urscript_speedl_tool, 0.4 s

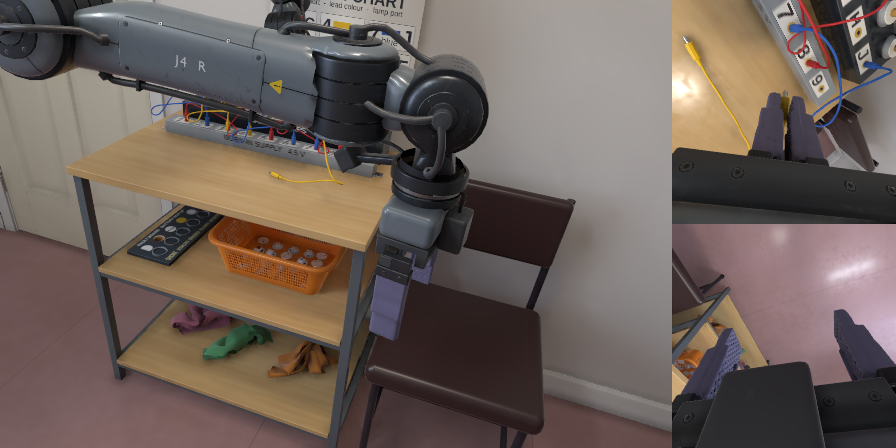R 102 331 406, 0 100 0, -45 0 -89, 94. L -26 389 1135, 29 90 32, 81 -41 42, 10. Base. Camera 564, 5 52 85, 100 -9 0

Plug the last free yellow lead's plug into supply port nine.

speedl(in_tool([0.000, 0.000, 0.000, 0.00, 0.00, 0.00]), a=5) # right
rq_move(0) # right
speedl(in_tool([-0.017, 0.162, 0.037, 0.18, -0.58, -1.15]), a=5) # left
rq_move(254) # left
set_base([0.000, 0.000, 0.000])
